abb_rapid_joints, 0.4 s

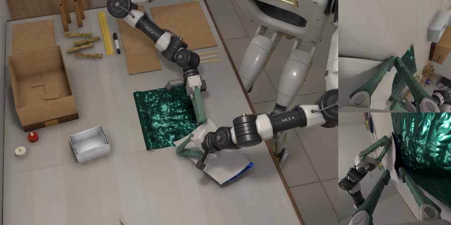R joints 87 46 -106 125 27 -36 -41, 527 -53 45, 65 65 -39, -28 -27 -92, 28. L joints 100 15 -74 67 -55 5 -44, 667 -52 17, 4 -70 -71, 4 -71 71, 0. Torso joints 331. Camera 1562 523 1422, -55 -38 -75, -55 84 -3
T_ROB_R: MoveAbsJ [86.8,46.1,-106.4,125.4,26.7,-36.0,-40.7], vmax, fine, tool0;
T_ROB_R: g_MoveTo 28.5;
T_ROB_L: MoveAbsJ [99.8,15.4,-74.3,67.4,-54.5,5.4,-44.5], vmax, fine, tool0;
T_ROB_L: g_MoveTo 0.0;
Set_torso [331.1];

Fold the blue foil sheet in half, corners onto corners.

T_ROB_R: MoveAbsJ [88.7,54.0,-107.2,128.5,22.0,-28.9,-38.9], vmax, fine, tool0;
T_ROB_R: g_MoveTo 42.6;
T_ROB_L: MoveAbsJ [102.8,17.3,-72.1,71.4,-58.1,5.4,-40.9], vmax, fine, tool0;
T_ROB_L: g_MoveTo 0.3;
